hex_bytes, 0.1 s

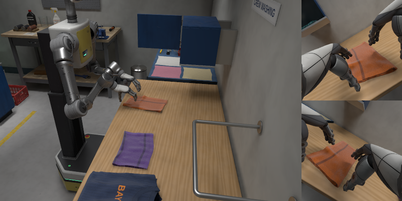R -161 872 1501, 21 96 16, 98 -21 -7, 99, tips 9 -6 133, 25 109 135, 7 108 135, -12 109 131. L -141 874 1631, 23 95 -23, -93 28 23, 100, tips 9 7 133, 24 -109 135, 7 -108 136, -11 -109 132. Base. Camera 1749, 0 51 86, 100 -1 0

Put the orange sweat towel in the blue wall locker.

8158507D482F7F58340BE8008008008008008008008008008008008007F67967E178581482E09E8007F3803800800800800800800800800800800800800
